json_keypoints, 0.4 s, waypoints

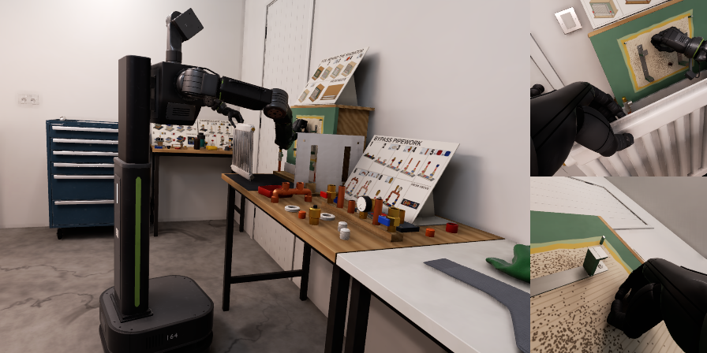R 715 -87 1047, 99 3 -11, 8 49 87, 0, tips 15 33 91, 15 47 92, 5 36 62, -8 34 55, -18 33 50. L 474 199 1039, 13 -45 -89, -95 20 -24, 17, tips 13 -24 104, 18 -54 105, 3 -53 105, -10 -53 102, -23 -54 92. Base. Camera -430 -1477 1078, 54 83 -16, 84 -54 7
{"right": {"points": [595.9, -90.8, 1060.3, 714.3, -92.3, 1038.6, 715.9, -82.6, 1056.0], "thumb": [14.8, 33.3, 90.5], "index": [15.4, 47.2, 92.0], "middle": [5.3, 36.5, 62.0], "ring": [-8.0, 34.1, 54.9], "little": [-18.1, 33.0, 49.8]}, "left": {"points": [458.5, 252.1, 1145.0, 456.3, 202.5, 1034.2, 491.6, 194.9, 1043.1], "thumb": [12.8, -24.0, 104.2], "index": [18.0, -54.1, 104.7], "middle": [3.2, -53.4, 104.5], "ring": [-10.3, -52.7, 102.2], "little": [-23.0, -53.9, 91.7]}, "base": [0.0, 0.0, 0.000]}

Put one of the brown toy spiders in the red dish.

{"right": {"points": [555.9, -88.2, 1043.0, 673.8, -101.4, 1015.8, 677.1, -80.0, 1049.7], "thumb": [13.1, 17.1, 90.5], "index": [13.4, 62.2, 91.0], "middle": [5.2, 36.9, 62.6], "ring": [-8.1, 34.2, 55.4], "little": [-18.1, 33.1, 50.1]}, "left": {"points": [458.7, 252.2, 1148.1, 463.9, 201.2, 1039.0, 485.2, 196.6, 1044.5], "thumb": [15.9, -50.9, 93.1], "index": [17.5, -43.3, 100.8], "middle": [3.6, -46.5, 101.5], "ring": [-9.8, -47.8, 100.4], "little": [-23.0, -51.7, 91.0]}, "base": [0.0, 0.1, 0.000]}
